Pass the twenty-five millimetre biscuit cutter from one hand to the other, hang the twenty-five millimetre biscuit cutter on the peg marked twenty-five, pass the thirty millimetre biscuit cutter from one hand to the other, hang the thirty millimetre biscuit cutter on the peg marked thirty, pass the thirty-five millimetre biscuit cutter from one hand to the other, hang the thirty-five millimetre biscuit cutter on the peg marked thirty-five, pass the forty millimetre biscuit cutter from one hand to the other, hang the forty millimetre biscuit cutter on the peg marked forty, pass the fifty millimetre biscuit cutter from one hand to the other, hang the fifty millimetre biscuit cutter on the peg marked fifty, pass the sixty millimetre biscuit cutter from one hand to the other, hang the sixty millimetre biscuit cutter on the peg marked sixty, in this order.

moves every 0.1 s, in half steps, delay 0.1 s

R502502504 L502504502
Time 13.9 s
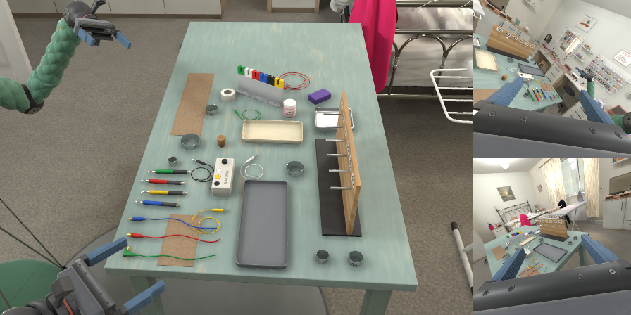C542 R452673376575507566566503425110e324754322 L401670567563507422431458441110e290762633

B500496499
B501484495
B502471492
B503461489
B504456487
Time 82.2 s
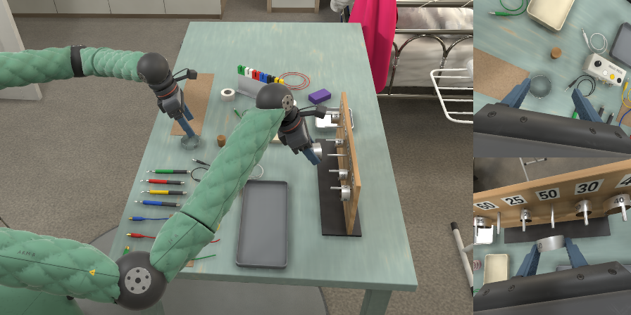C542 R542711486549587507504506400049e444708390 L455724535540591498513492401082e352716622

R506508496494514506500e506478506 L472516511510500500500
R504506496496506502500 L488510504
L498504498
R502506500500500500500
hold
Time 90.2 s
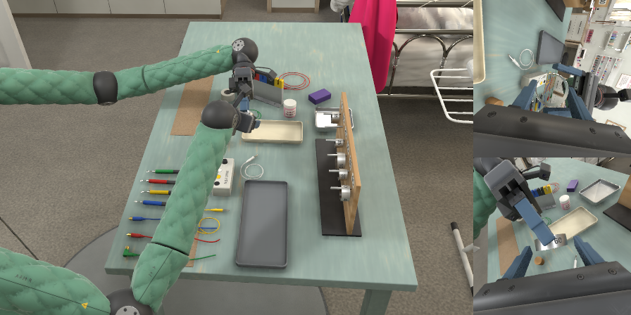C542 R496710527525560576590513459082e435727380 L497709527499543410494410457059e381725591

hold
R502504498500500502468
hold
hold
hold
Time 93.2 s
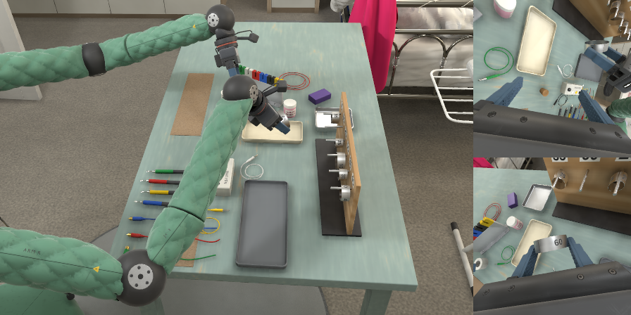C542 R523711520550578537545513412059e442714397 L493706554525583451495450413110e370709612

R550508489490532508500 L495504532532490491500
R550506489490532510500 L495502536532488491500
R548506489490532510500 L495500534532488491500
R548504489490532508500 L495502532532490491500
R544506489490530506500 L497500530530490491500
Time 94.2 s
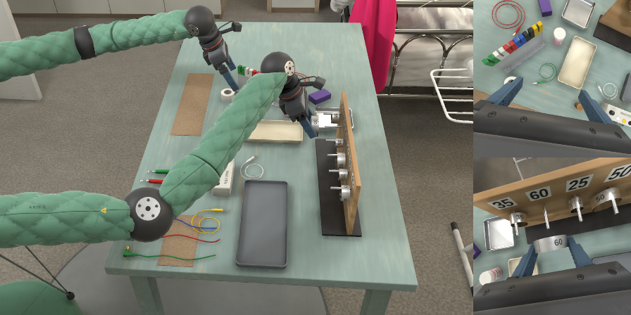C542 R545712515546589496492500400059e446694421 L489705571542591503508500400110e363698622

hold
hold
hold
hold
hold
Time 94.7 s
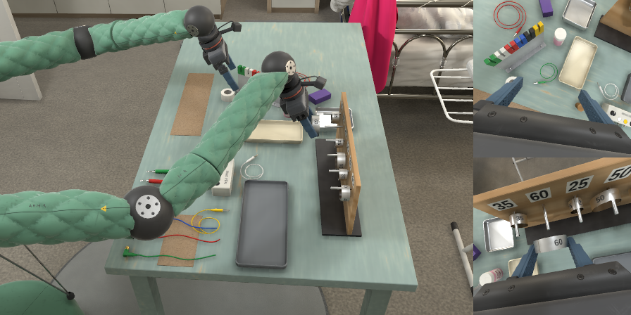C542 R545712515546589496492500400059e446694422 L489705571542591503508500400110e363698622

L504504496
hold
hold
hold
hold
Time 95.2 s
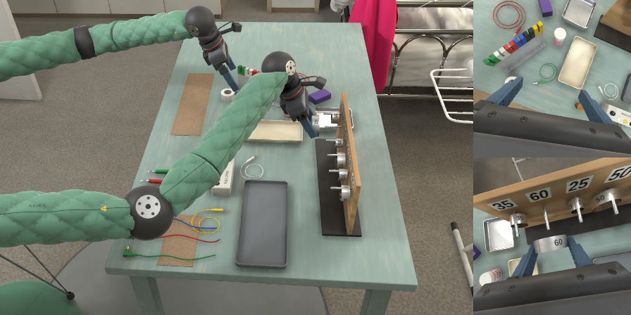C542 R545712515546589496493500400059e446694421 L490705570542591503508500400110e363698621

hold
hold
hold
hold
R520508498
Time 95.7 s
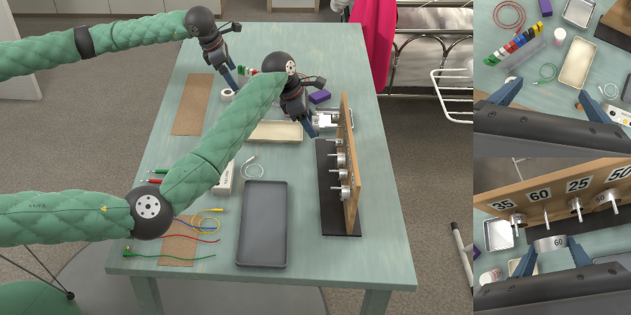C542 R545712515546589496493500400059e446694421 L490705570542591503508500400110e363698621

R536514495
R542518495
R544518495
R538518497
R528518497
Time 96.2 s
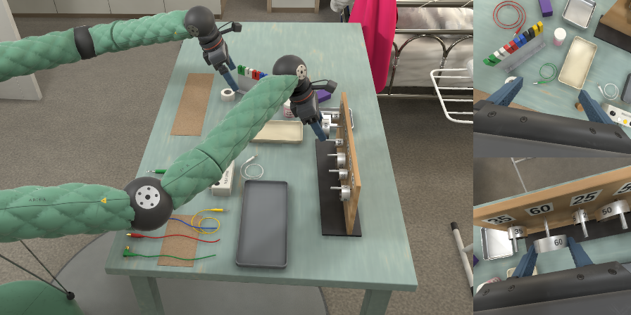C542 R553715514546589496493500400059e446691426 L490705570542591503508500400110e363698621

R520518498
R512518498500500500510
R506514500500500500509
hold
hold
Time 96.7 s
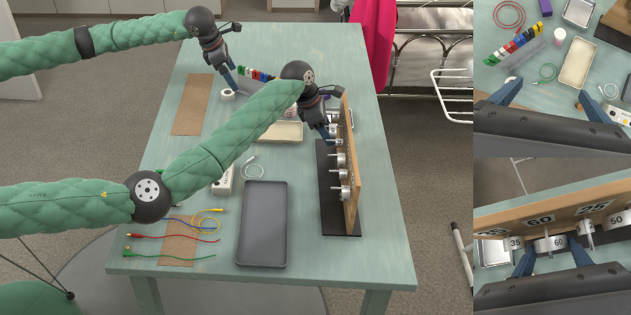C542 R557719514546589496493500400068e445690429 L490705570542591503508500400110e363698621

hold
hold
hold
hold
hold
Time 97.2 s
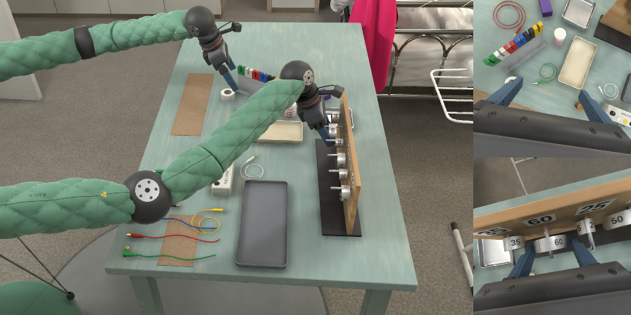C542 R557719514546589496493500400068e445690429 L490705570542591503508500400110e363698621

hold
hold
hold
R486492500
R468480503
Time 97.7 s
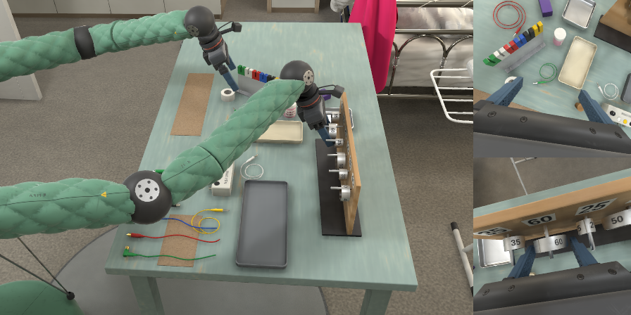C542 R557719514546589496493500400068e445690429 L490705570542591503508500400110e363698621

R454468501
R444456503500500500540
R442442505500500502540
R444432505500500502540
R450434503500500502523e513458464
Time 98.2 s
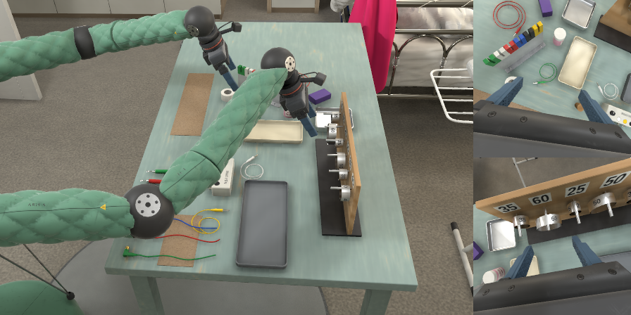C542 R543707515547588496493500400087e447691420 L490705570542591503508500400110e363698621

R456442501
R466454501
R476470501
R490486500
hold
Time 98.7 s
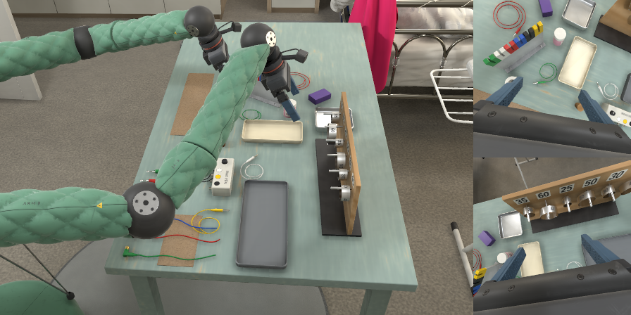C542 R532692516546589496493500400110e449685415 L489705570542591503508500400110e363698621

hold
hold
hold
hold
hold
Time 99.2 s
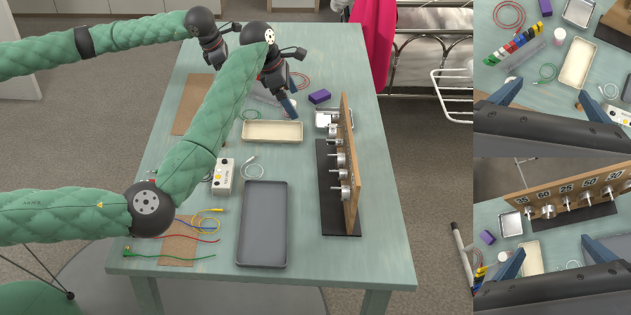C542 R531692516546589496493500400110e449684415 L490705570542591503508500400110e363698621

hold
hold
hold
hold
hold
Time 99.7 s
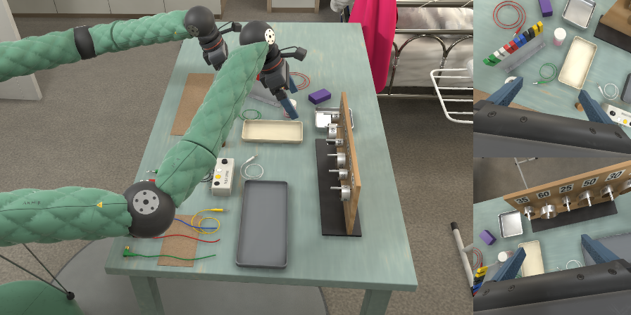C542 R531692516546589496493500400110e449684415 L490705570542591503508500400110e363698621

hold
hold
hold
hold
hold
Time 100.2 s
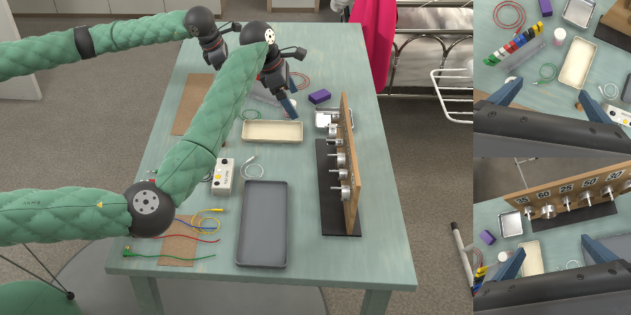C542 R531692516546589496493500400110e449684415 L490705570542591503508500400110e363698621

hold
hold
hold
hold
hold
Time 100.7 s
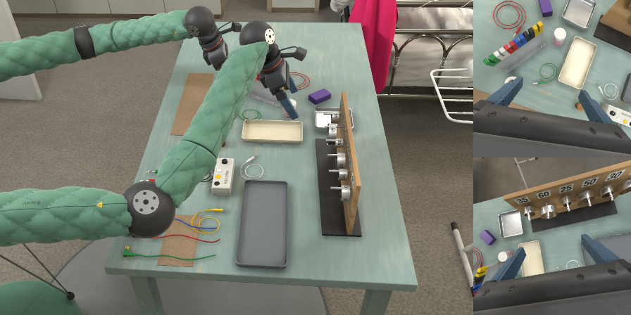C542 R531692516546589496493500400110e449684415 L490705570542591503508500400110e363698621

done
